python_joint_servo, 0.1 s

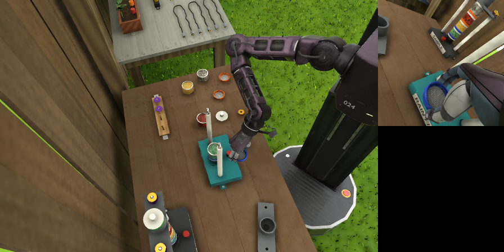R joints 25 75 -63 134 15 -64 81, 370 -254 116, 0 0 -100, 99 -13 0, 52, tips 13 7 104, 20 70 106, 5 71 105, -8 34 49, -17 33 44. Torso joints 697. Base. Camera 802 9 1099, -34 -43 -83, -67 73 -10
arm.servo_j([0.445, 1.312, -1.105, 2.330, 0.269, -1.116, 1.416])
arm.gripper.move(0.052)
arm.move_thumb(0.013, 0.007, 0.104)
arm.move_index(0.020, 0.070, 0.106)
arm.move_middle(0.005, 0.071, 0.105)
arm.move_ring(-0.008, 0.034, 0.049)
arm.move_little(-0.017, 0.033, 0.044)
torso.move(0.697)
base.move(0.000, 0.000, 0.000)

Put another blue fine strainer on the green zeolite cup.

arm.servo_j([0.508, 1.419, -1.039, 2.337, 0.433, -1.098, 1.393])
arm.gripper.move(0.037)
arm.move_thumb(0.013, 0.019, 0.104)
arm.move_index(0.019, 0.065, 0.105)
arm.move_middle(0.005, 0.064, 0.104)
arm.move_ring(-0.009, 0.034, 0.047)
arm.move_little(-0.017, 0.034, 0.043)
